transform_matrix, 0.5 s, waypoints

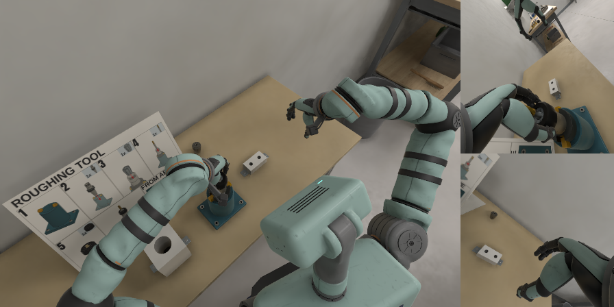R 481 -151 247, 0 0 -100, 100 3 0, 60, tips 13 3 105, 20 76 106, 6 76 105. L 456 107 188, 1 0 -100, -67 74 -1, 44, tips 15 -10 105, 20 -66 105, 5 -66 105. Camera 133 205 816, 51 -21 -83, -43 -90 -3
right matrix: -0.029 1.000 0.004 0.481 1.000 0.029 0.000 -0.151 0.000 0.004 -1.000 0.247; gripper: 0.060; thumb: 0.013 0.003 0.105; index: 0.020 0.076 0.106; middle: 0.006 0.076 0.105
left matrix: -0.744 -0.668 0.007 0.456 -0.668 0.744 -0.001 0.107 -0.004 -0.006 -1.000 0.188; gripper: 0.044; thumb: 0.015 -0.010 0.105; index: 0.020 -0.066 0.105; middle: 0.005 -0.066 0.105

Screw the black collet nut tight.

right matrix: -0.029 1.000 0.004 0.481 1.000 0.029 0.001 -0.152 0.001 0.004 -1.000 0.247; thumb: 0.013 0.002 0.105
left matrix: -0.998 0.068 0.009 0.456 0.068 0.998 -0.007 0.107 -0.009 -0.006 -1.000 0.188; gripper: 0.028; thumb: 0.014 -0.016 0.104; index: 0.020 -0.062 0.105; middle: 0.005 -0.062 0.105
